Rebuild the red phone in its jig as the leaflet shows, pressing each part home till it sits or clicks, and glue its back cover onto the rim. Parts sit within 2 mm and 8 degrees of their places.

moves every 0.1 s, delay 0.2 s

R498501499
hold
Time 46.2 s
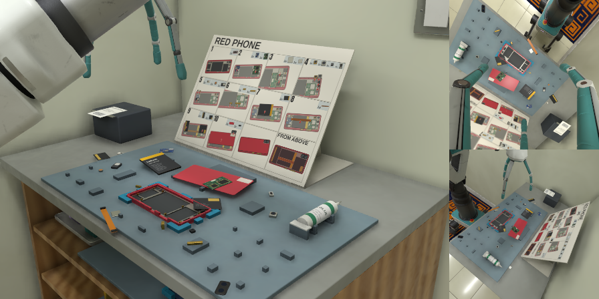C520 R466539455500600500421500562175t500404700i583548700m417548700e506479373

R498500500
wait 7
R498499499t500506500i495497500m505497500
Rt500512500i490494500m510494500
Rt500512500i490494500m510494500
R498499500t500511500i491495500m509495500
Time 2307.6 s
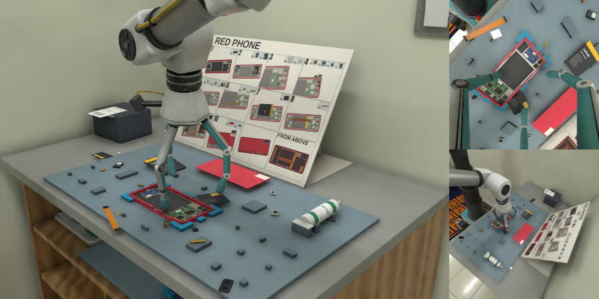C520 R484594448497599515551489586114t500436699i555531700m446531700e515484358

R499509500499499501500
R498510501499497502500
R496508501499494501500
Re500499510
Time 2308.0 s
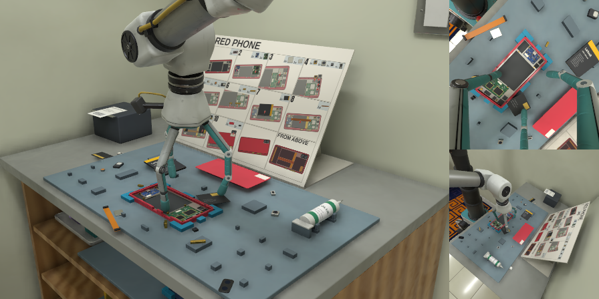C520 R485595448496599514550490586115t500435699i555531700m445532699e515485358

R497506500500496501500
Rm503502501
R498506499t500501501m504502501
hold
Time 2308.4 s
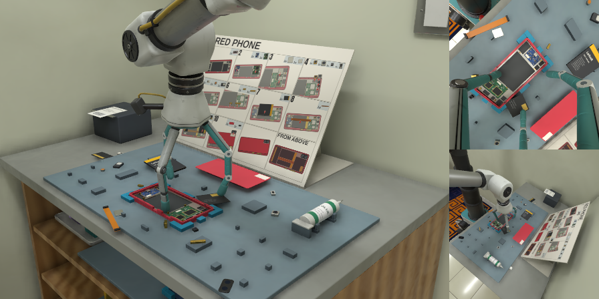C520 R484596448495599513546491588117t500435699i555531700m442531699e515484360

Rm505502502
hold
hold
Rm505501501
hold
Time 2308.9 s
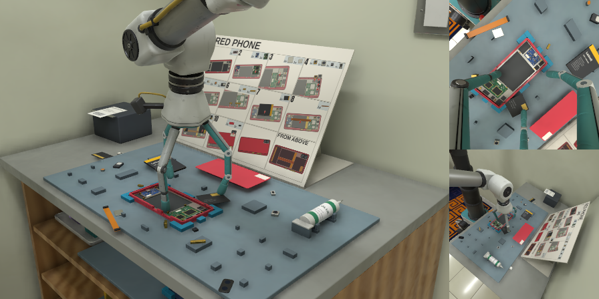C520 R484595448495599513546491588116t500435700i555531700m443532699e515484360

Rt500502500m505500501
hold
Rm505499501
hold
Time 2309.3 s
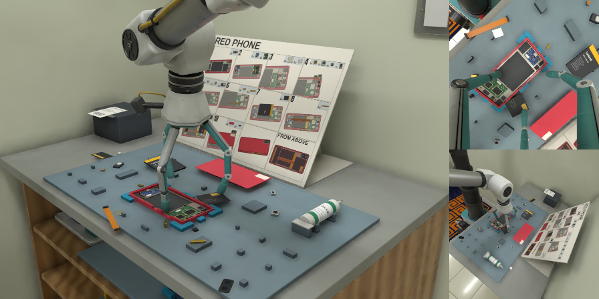C520 R484595448495599513546491588116t500435699i555531700m444534699e515484360

Rm504498501
Rt500502501
hold
R497507498
R498502497501502500500m504498501
R499497496502505499500
R499496497502505499500t500502500m504497501
Rm502497501
R498498499t500499500m498499500
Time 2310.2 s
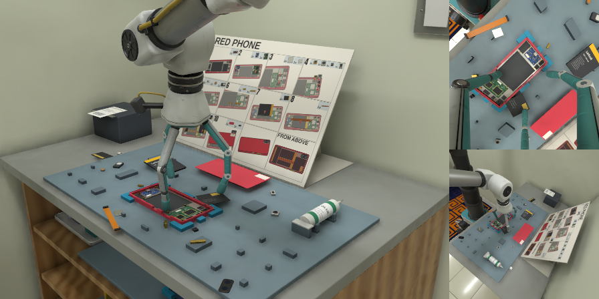C520 R484595448496599514548490587113t500437700i555531700m447533700e515484359

Rt500498500m497501500
Rm497501499
Rm498501499
R498503499
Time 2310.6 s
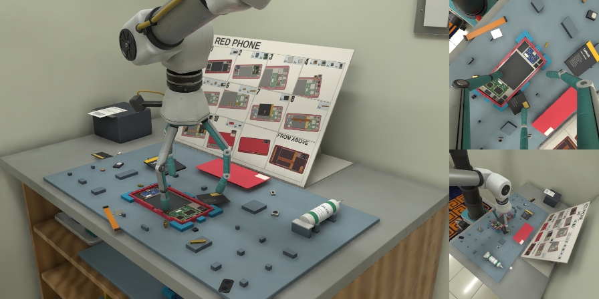C520 R484594448497599515550489586113t500437700i555531700m447531700e515484358

R499508499499500501500
R498510500499499502500
R497509501499496502500
R496507502499494501500
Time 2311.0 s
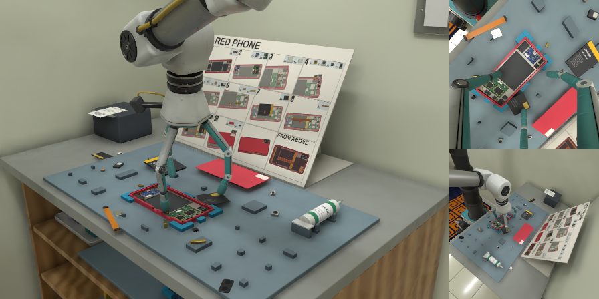C520 R484595448496599515550489586115t500436700i555531700m445532699e515484358

hold
Rm502502501
Rt500501500
Rm504503502
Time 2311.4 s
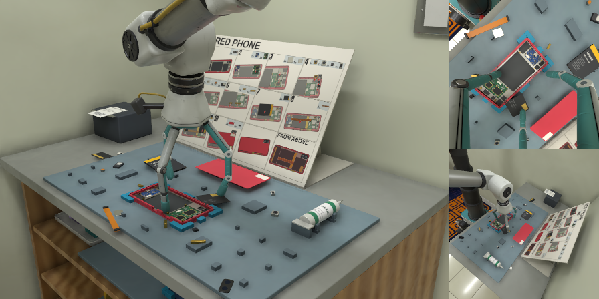C520 R484596448495599513546491588116t500435700i555531700m442530699e515484360

hold
R498507499
Rm504502501
Rt500502500m504502501
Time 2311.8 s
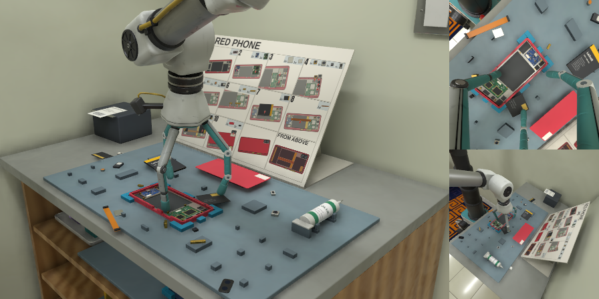C520 R484596448495599513546491588116t500435699i555531700m443532699e515484360

hold
Rm504501501
hold
R498507499501499502500t500503501m504500501
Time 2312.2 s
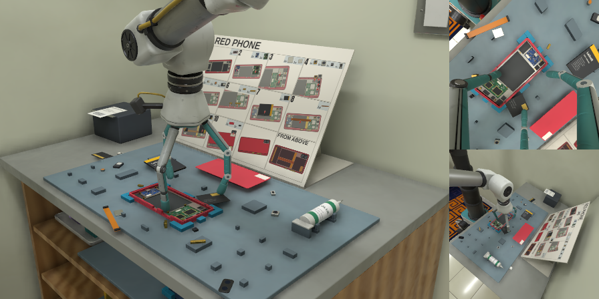C520 R484595448495599513546491588116t500435699i555531700m444533699e515484361

hold
Rm504499501
hold
Rm504498501
hold
R498504498501501501500t500504501
R499499497502504500500m504498502
R499496496502505499500
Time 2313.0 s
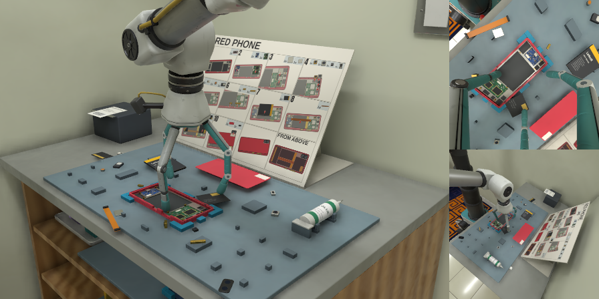C520 R484595448495599513546491588116t500435699i555531700m445533699e515484360

R499496497502504499500m502496501
Rt500498499
Rt500497499m498499499
Rm497501499
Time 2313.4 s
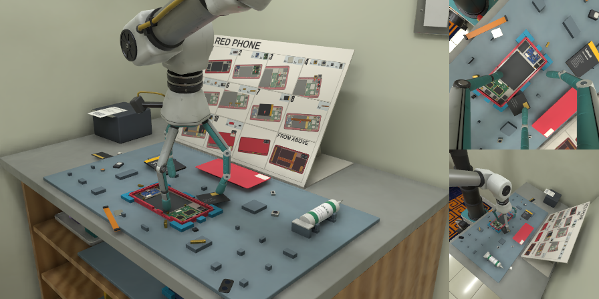C520 R484595448497599514550489586111t500439700i555531700m448532701e515484358

hold
hold
R498505500500500501500
R499509500499500502500
R498510501499497502500
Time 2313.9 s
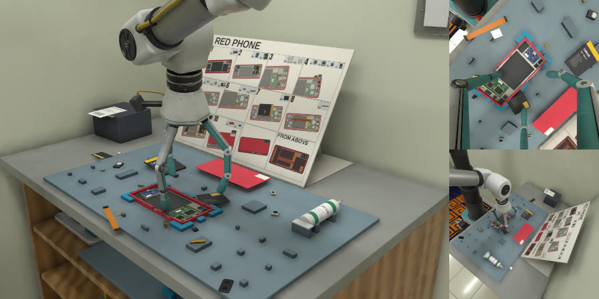C520 R484594448497599515550489586114t500436699i555531700m445532700e515484358

R497508502499494501500
R496507501
Rm501502500
R498506500500498501500m502503501
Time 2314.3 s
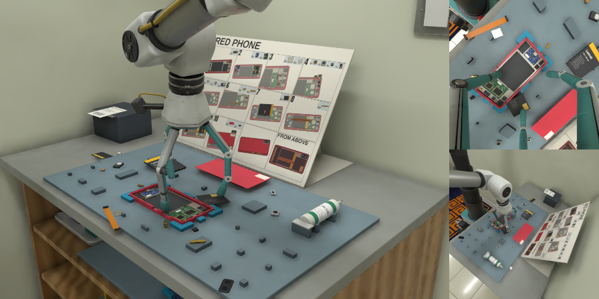C520 R484596448495599514548490587116t500436699i555531700m443530699e515485359

Rm503503501
Rt500501501m503503501
Rm504503501
Rm504503501
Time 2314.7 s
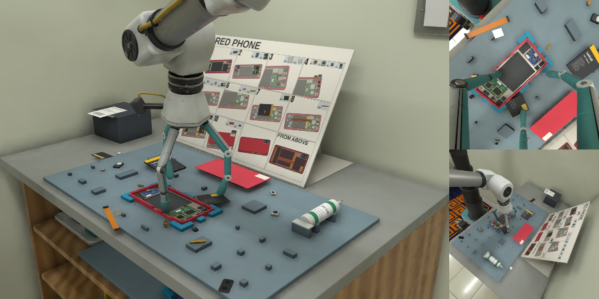C520 R484596448495599513546491588116t500435699i555531700m442531699e515484360

R498507499
Rm504502501
hold
Rt500502500
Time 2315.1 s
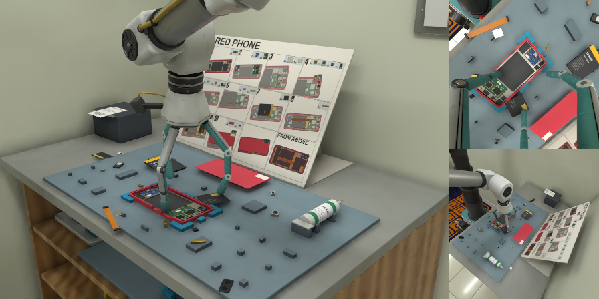C520 R484595448495599513546491588116t500435700i555531700m444533699e515484360

Rm503501502
Rm503500502
Rt500503501
hold
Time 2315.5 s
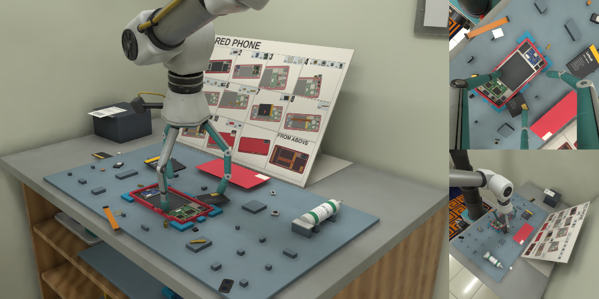C520 R484595448495599513546491588116t500435699i555531700m444534699e515484360

Rm503499501
hold
R498507498
R499502497502502500500t500504500m503499501
R499497496502505499500m503498501e501497494
R499496497502505499500
R499496498t500499500
R498498499t500498500m499499500
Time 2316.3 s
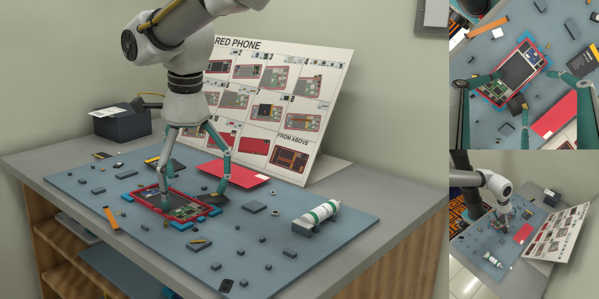C520 R484595448496599514548490587113t500438700i555531700m447534700e515484359

Rt500498500m498500499
Rm497501499
Rt500499500
R499503499
R499508499499500501500
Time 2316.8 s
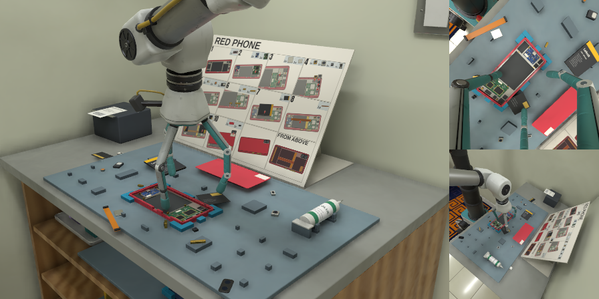C520 R484594448497599515550489586114t500437700i555531700m445532700e515484358

R498511500499499502500
R497509501499496502500
R496507502499494502500
hold
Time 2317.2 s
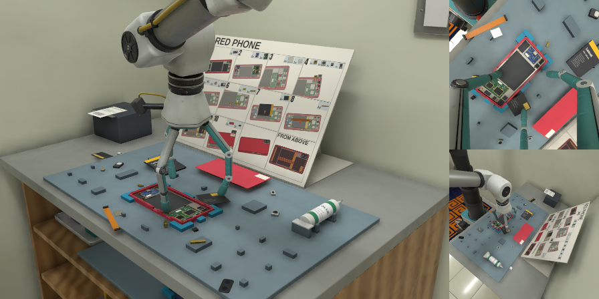C520 R484595448496599514550490586115t500436700i555531700m444532699e515484359

Rm503501501
Rm504502501
Rm505503501
Rm505502502
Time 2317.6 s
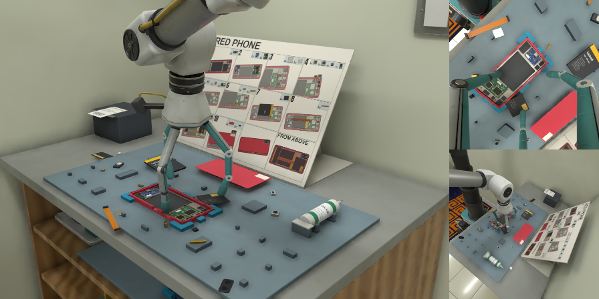C520 R484596448494599513546491588117t500435699i555531700m441531699e515484360

Rm505502502
Rt500502500m506502502
hold
hold
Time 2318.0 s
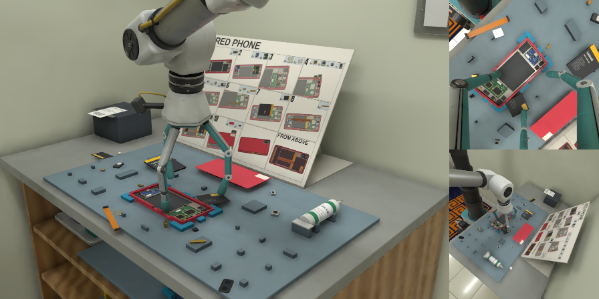C520 R484595448495599512546491588117t500435699i555531700m443532699e515484361

hold
Rm505500501
Rm505499501
Rt500503501
Rm505498501
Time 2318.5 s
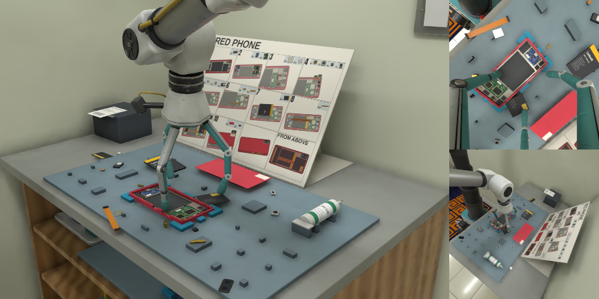C520 R484595448495599512546491588116t500435699i555531700m444534699e515484361

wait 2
Rt500504501m505497501
R498504498502501501500
R498499497502504499500
R499496496503505499500m504497501
R498496497502504499500m503496501
Rt500499500m500497501
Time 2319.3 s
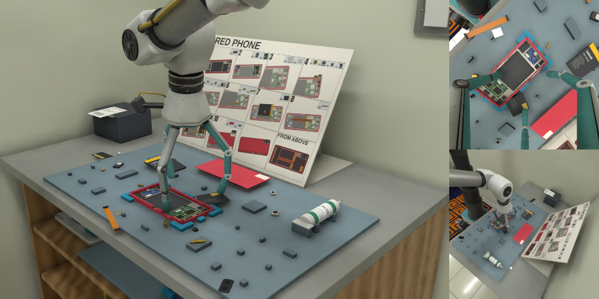C520 R484595448496599513548490587112t500438700i555531700m448533700e515484360

Rt500498499m497500499
Rt500497499m496502499
hold
hold
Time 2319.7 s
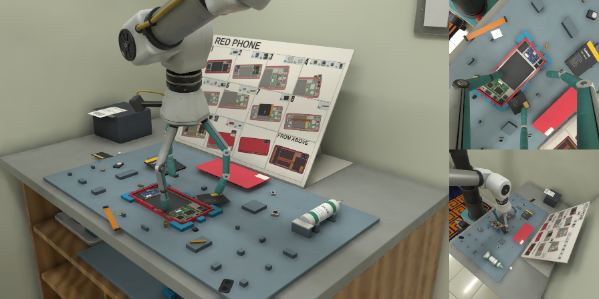C520 R484594448497599515550489586112t500437700i555531700m447530700e515484358

R499505500500500501500
R499509500499499502500
R498510501499497502500
R496507502499494501500
R496507501
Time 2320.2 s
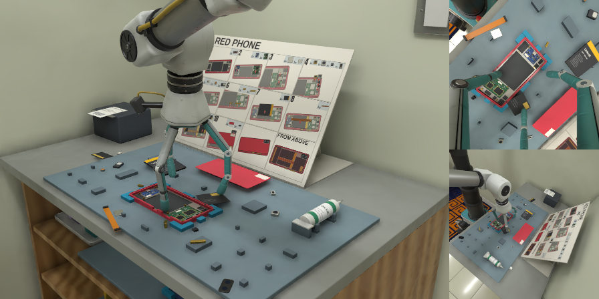C520 R484595448496599515550489586115t500436699i555531700m445532700e515484358

hold
R498506500500498501500m503502501
Rt500501501m503502501
Rm504502501
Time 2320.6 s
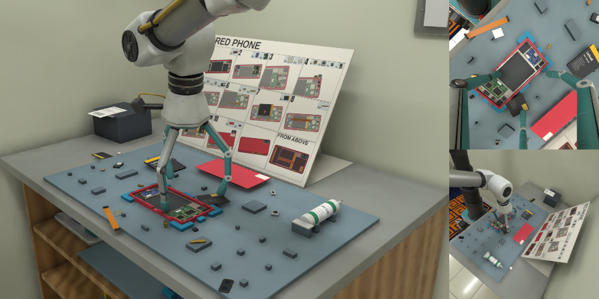C520 R484596448495599513547491588116t500435699i555531700m442531699e515484360

Rt500502501m504503501
hold
Rm504502501
R498507499
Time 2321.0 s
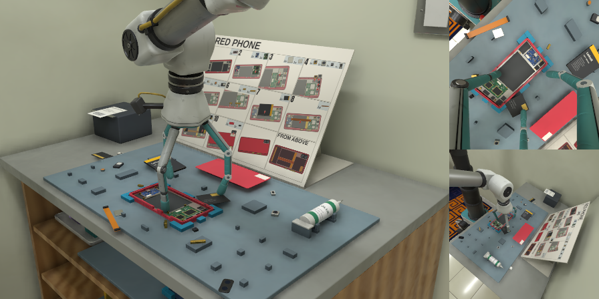C520 R484596448495599513546491588117t500435700i555531700m443532699e515484360

Rt500503500m504501502
hold
hold
hold
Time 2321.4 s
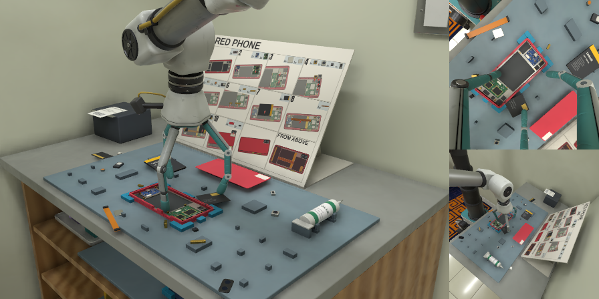C520 R484595448495599513546491588116t500435700i555531700m444533699e515484360

Rm504500501
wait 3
R498507499501500502500m504499501
R499502498502503500500
R499497497502505499500t500503501
R499495497502505499500
Rt500501500
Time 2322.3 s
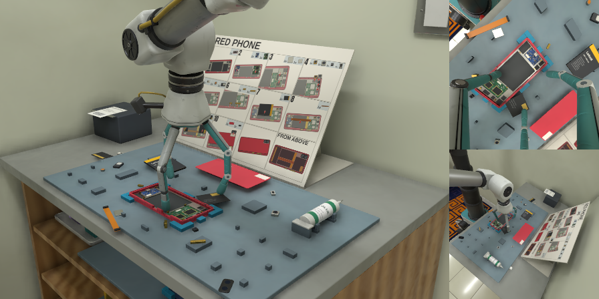C520 R484595448495599513547491588115t500436699i555531700m445533700e515484360

Rt500498500m499499500
Rt500498499m497500499
Rm497500499
Rt500499500
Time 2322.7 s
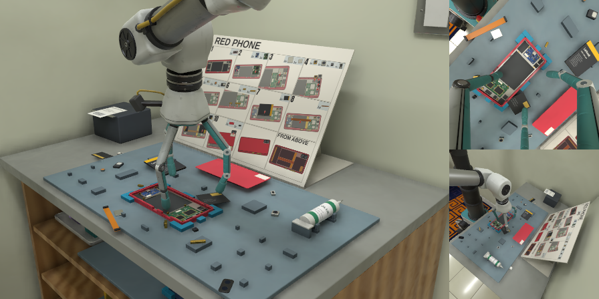C520 R484594448497599515551489585112t500438700i555531700m448532700e515484358

R498503499m499500500
R499508499500500501500
R498511500499498502500
R497510501499495502500e500499510
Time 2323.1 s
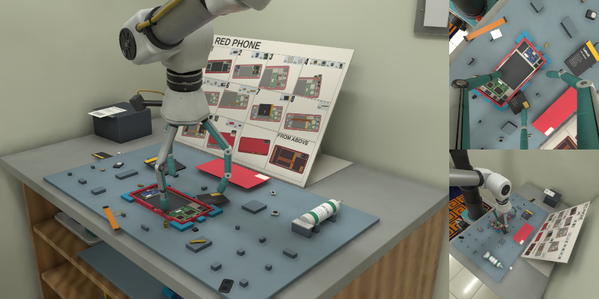C520 R484594448496599515551489585115t500436700i555531700m445532700e515484358

R496508502499494501500
hold
R497507500500497501500m503502501
Rm504503501
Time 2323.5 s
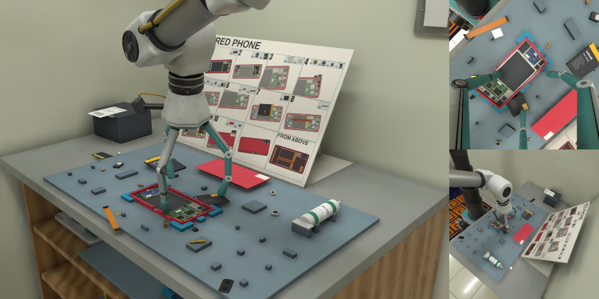C520 R484596448495599513547491588117t500435700i555531700m442530699e515484360

Rt500502500m505503501
R498507499
Rm505502502
Rm505502502
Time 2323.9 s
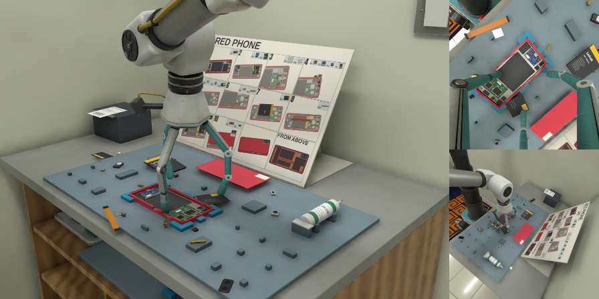C520 R484596448495599513546491588117t500435699i555531700m442532699e515484361

Rm506501502
hold
hold
Rt500503501
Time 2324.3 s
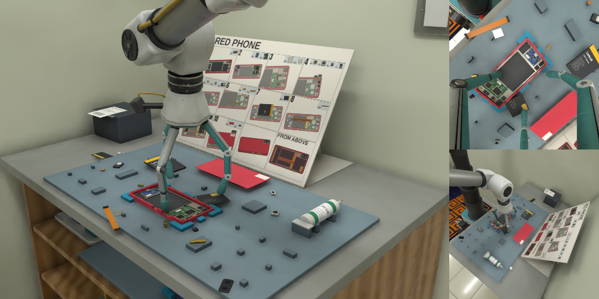C520 R484595448495599513546491588117t500435699i555531700m443533699e515484361

hold
Rm505499501
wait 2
Rm505498501
Rt500504500
R498505498501501501500
R499499497502504500500
R499496496502505499500t500503501m505497501
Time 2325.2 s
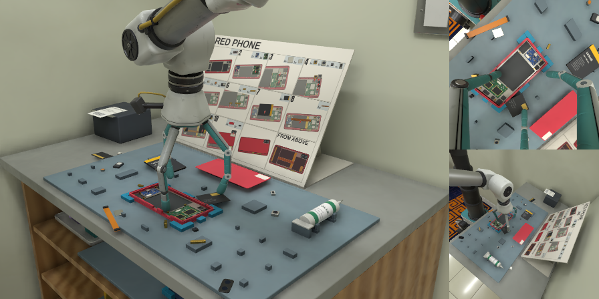C520 R484595448495599513546491588115t500436699i555531700m445533699e515484361

R499495497t500501501m503496501
Rt500498500
R498499499501501500500t500497500m497501500
Rm496501499
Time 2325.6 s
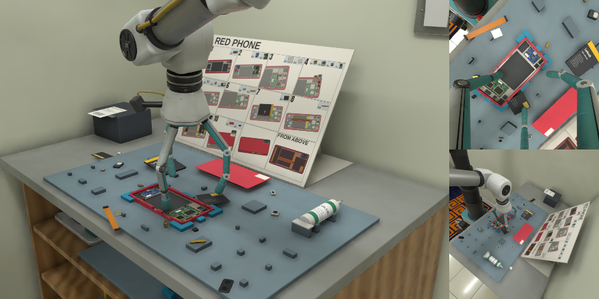C520 R484594448497599514550489586110t500439700i555531700m449531700e515484359

Rt500499500m496501499
hold
R499505500499500501500
R499510500499499502500
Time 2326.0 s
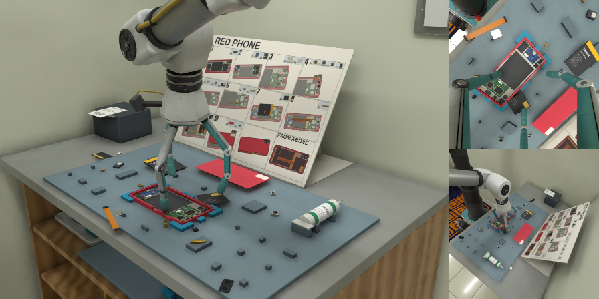C520 R484594448497599515551489585114t500436700i555531700m445532700e515484358

R498511501499496502500
R496508502499494501500
hold
Rm502502501
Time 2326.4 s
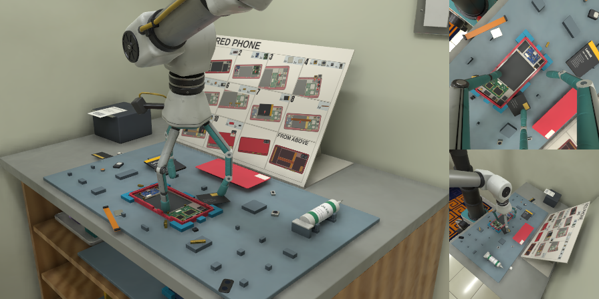C520 R484596448495599514549490587115t500436700i555531700m443531699e515484359

R497507500500498501500m504503501
Rt500501500
R498507499m505503501
hold
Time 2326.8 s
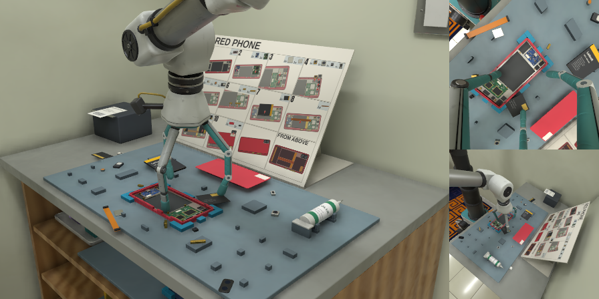C520 R484596448495599513546491588117t500435700i555531700m442531699e515484360

Rm506503502
Rm506503502
Rm506503502
Rm507504502
hold
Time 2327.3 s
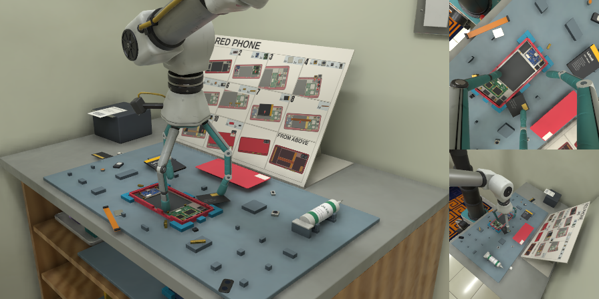C520 R484595448495599512546491588116t500436699i555531700m442531699e515484361

hold
Rm507503501
hold
hold
hold
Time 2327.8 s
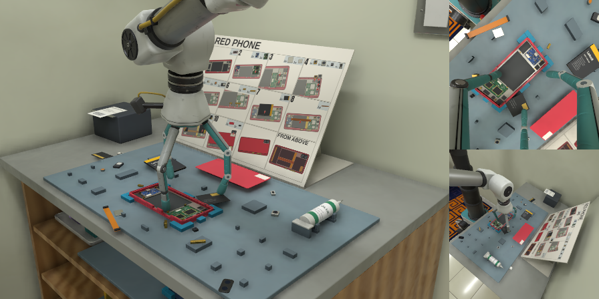C520 R484595448495599512546491588116t500436699i555531700m445533700e515484361

hold
R497507499m504500501
R498502498502502501500m504499501
R499497497503505499500
R499495496t500502501m503498501
Rm500497501
R498497499501501500500t500499500m497498500
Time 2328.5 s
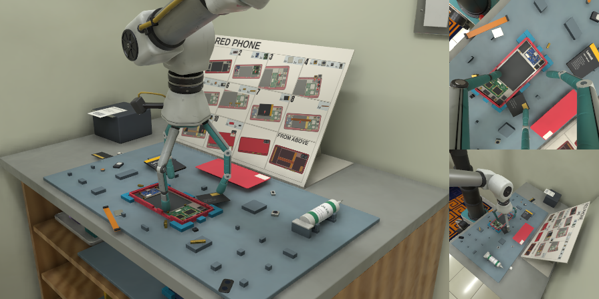C520 R484595448496599513548490587114t500436699i555531700m448535700e515484360

R498500500m496499499
hold
Rm498500499
R499503500
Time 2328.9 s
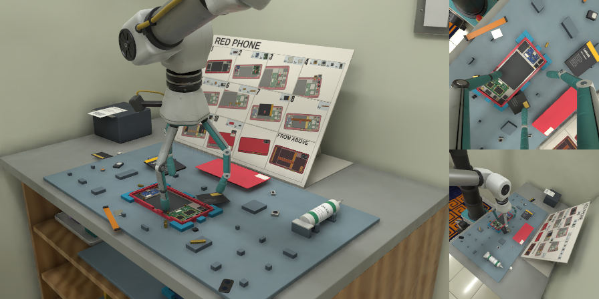C520 R484594448497599515550489586114t500436700i555531700m446532700e515484358

R499507500499500501500
R498510500499499502500
R497509501499496502500
R496508501499494502500
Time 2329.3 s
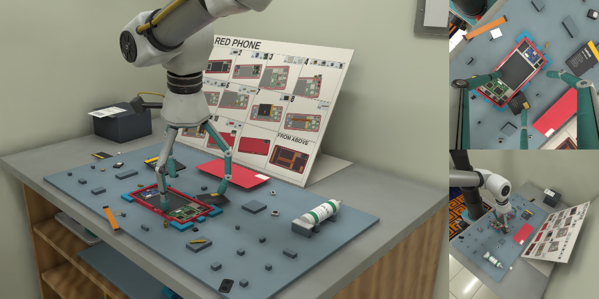C520 R484595448496599515550489586115t500436700i555531700m445532699e515484358

hold
hold
Rt500501500m504503502
Rm505503502
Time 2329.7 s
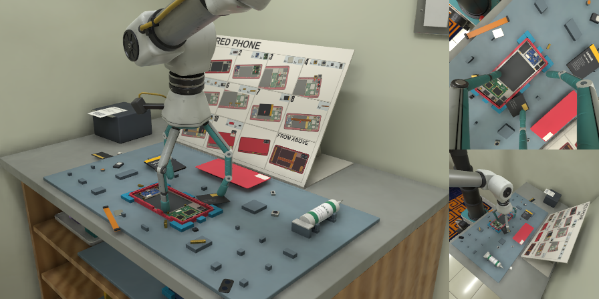C520 R484596448494599513547491588117t500435699i555531700m441530698e515484360

Rm505504502
Rm506504502
hold
Rm507505502
hold
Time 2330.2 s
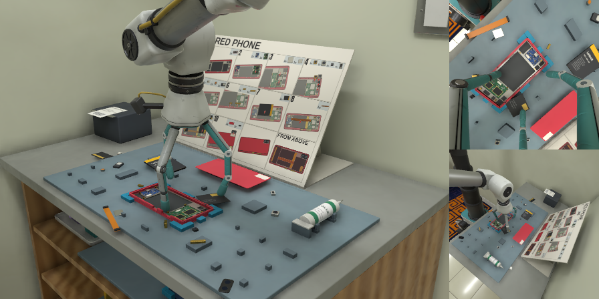C520 R484595448495599513547491588116t500436699i555531700m442530699e515484360

Rt500501501m508505501
hold
hold
hold
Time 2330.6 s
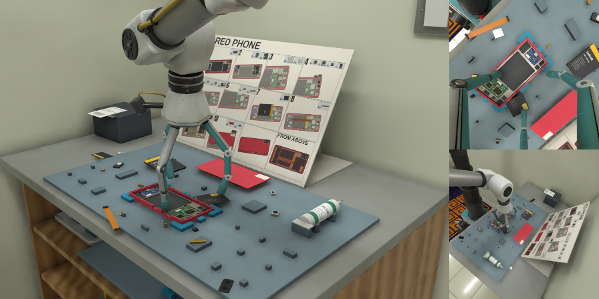C520 R484595448495599512547491588116t500436699i555531700m444532700e515484360

R497508499
Rt500502500m505501501
Rm504500501
Rm504499501
R498505498501501501500t500503501m503498501
R499499497502504499500
R499496497502505499500m502497501
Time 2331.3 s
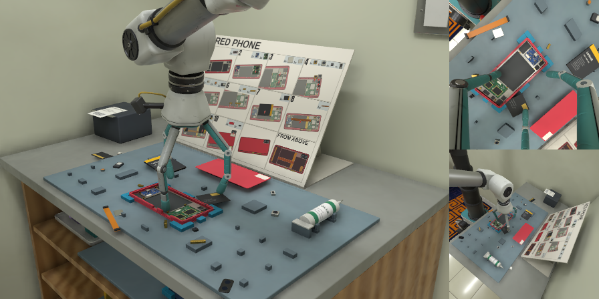C520 R484595448495599513546491588116t500435699i555531700m446535699e515484360

Rm501496501
Rt500499500m499497501
Rm497499500
R498499500t500498499m497500499
